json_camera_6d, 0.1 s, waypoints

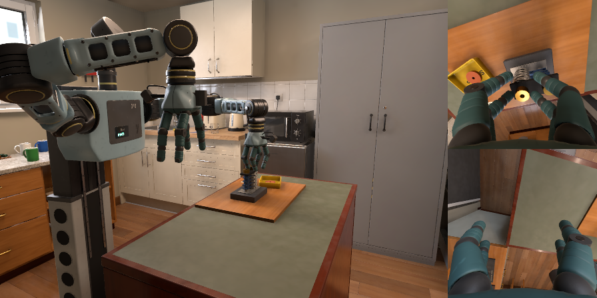R -86 1 622, 1 98 18, 27 -17 95, 112, tips 19 -66 131, 19 66 131, -19 66 131, -19 -66 131. L 122 65 1126, 1 98 18, -70 14 -70, 31, tips 19 24 131, 19 -22 130, -19 -22 131, -19 22 131. Base. Camera 1253, -1 -98 -18
{"right": {"position": [-0.086, 0.001, 0.622], "rotation": [-0.963, -0.037, 0.268, 0.271, -0.173, 0.947], "gripper": 0.112, "thumb": [0.019, -0.066, 0.131], "index": [0.019, 0.066, 0.131], "middle": [-0.019, 0.066, 0.131], "ring": [-0.019, -0.066, 0.131]}, "left": {"position": [0.122, 0.065, 1.126], "rotation": [0.714, 0.119, -0.690, -0.700, 0.136, -0.701], "gripper": 0.031, "thumb": [0.019, 0.024, 0.131], "index": [0.019, -0.022, 0.130], "middle": [-0.019, -0.022, 0.131], "ring": [-0.019, 0.022, 0.131]}, "base": [0.000, 0.000, 0.000]}

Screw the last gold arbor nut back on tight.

{"right": {"position": [-0.086, 0.001, 0.622], "rotation": [-0.963, -0.036, 0.268, 0.270, -0.173, 0.947], "gripper": 0.112, "thumb": [0.019, -0.066, 0.131], "index": [0.019, 0.066, 0.131], "middle": [-0.019, 0.066, 0.131], "ring": [-0.019, -0.066, 0.131]}, "left": {"position": [0.127, 0.064, 1.135], "rotation": [0.982, 0.027, -0.186, -0.188, 0.178, -0.966], "gripper": 0.033, "thumb": [0.019, 0.025, 0.131], "index": [0.019, -0.025, 0.131], "middle": [-0.019, -0.024, 0.131], "ring": [-0.019, 0.025, 0.131]}, "base": [0.000, 0.000, 0.000]}
